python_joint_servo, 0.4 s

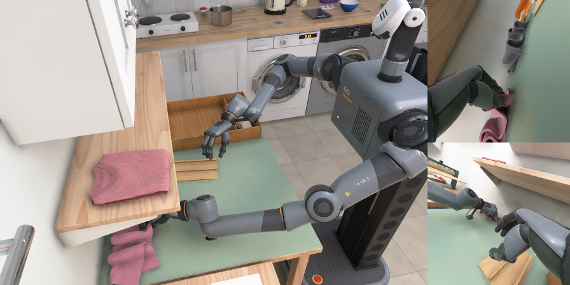R joints 24 70 -45 122 36 -21 50, 573 -123 933, 24 45 -86, 82 38 42, 39, tips 16 19 124, 26 75 125, 6 75 125, -13 40 66. L joints 51 13 -29 30 -86 0 85, 841 86 855, 71 19 -68, -60 67 -45, 0, tips 17 -37 125, 24 -52 126, 6 -51 125, -13 -40 65. Torso joints 628. Base. Camera 686 715 1699, -10 -76 -64, -98 17 -5
right.servo_j([0.422, 1.226, -0.781, 2.130, 0.631, -0.362, 0.868])
right.gripper.move(0.039)
right.move_thumb(0.016, 0.019, 0.124)
right.move_index(0.026, 0.075, 0.125)
right.move_middle(0.006, 0.075, 0.125)
right.move_ring(-0.013, 0.040, 0.066)
left.servo_j([0.893, 0.222, -0.511, 0.530, -1.498, 0.007, 1.488])
left.gripper.move(0.000)
left.move_thumb(0.017, -0.037, 0.125)
left.move_index(0.024, -0.052, 0.126)
left.move_middle(0.006, -0.051, 0.125)
left.move_ring(-0.013, -0.040, 0.065)
torso.move(0.628)
base.move(0.000, 0.000, 0.000)

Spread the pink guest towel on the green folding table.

right.move_index(0.026, 0.074, 0.125)
right.move_middle(0.006, 0.074, 0.125)
right.move_ring(-0.013, 0.041, 0.067)
left.servo_j([0.899, 0.234, -0.546, 0.535, -1.493, 0.001, 1.520])
left.move_thumb(0.020, -0.063, 0.115)
left.move_index(0.023, -0.039, 0.120)
left.move_middle(0.006, -0.041, 0.119)
left.move_ring(-0.013, -0.040, 0.060)
